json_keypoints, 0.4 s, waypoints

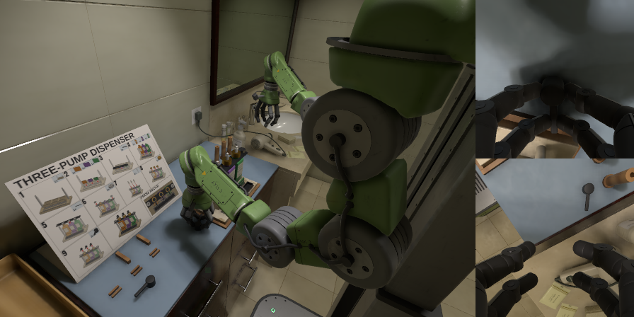R 442 -448 227, 1 1 -100, 88 -47 0, 36, tips 19 -26 147, 18 26 146, -18 27 146, -18 -26 147. L 445 56 33, 3 -9 -100, 95 31 0, 18, tips 18 15 146, 18 -19 146, -18 -9 146, -18 9 146. Base. Camera 94 529 650, 37 -77 -52, -88 -48 8
{"right": {"points": [440.7, -449.5, 347.5, 416.8, -435.1, 227.4, 466.7, -461.4, 227.6], "thumb": [18.5, -26.2, 146.6], "index": [18.4, 26.2, 146.2], "middle": [-18.4, 26.5, 146.3], "ring": [-18.4, -26.5, 146.5]}, "left": {"points": [441.9, 66.7, 152.4, 463.4, 62.2, 32.9, 427.5, 50.6, 32.8], "thumb": [18.4, 14.6, 146.0], "index": [18.4, -19.1, 145.8], "middle": [-18.4, -9.5, 145.7], "ring": [-18.4, 8.8, 145.8]}, "base": [0.0, 0.0, 0.000]}

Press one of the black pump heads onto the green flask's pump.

{"right": {"points": [440.8, -449.5, 347.4, 416.8, -435.2, 227.3, 466.9, -461.5, 227.5], "index": [18.4, 26.1, 146.2], "middle": [-18.4, 26.7, 146.1], "ring": [-18.4, -26.2, 146.4]}, "left": {"points": [411.3, 60.8, 197.0, 424.4, 52.6, 77.5, 402.0, 50.1, 77.4], "thumb": [18.4, -1.1, 139.3], "index": [18.4, 3.2, 136.3], "middle": [-18.4, 13.4, 133.5], "ring": [-18.4, -14.1, 133.6]}, "base": [0.0, 0.1, 0.000]}
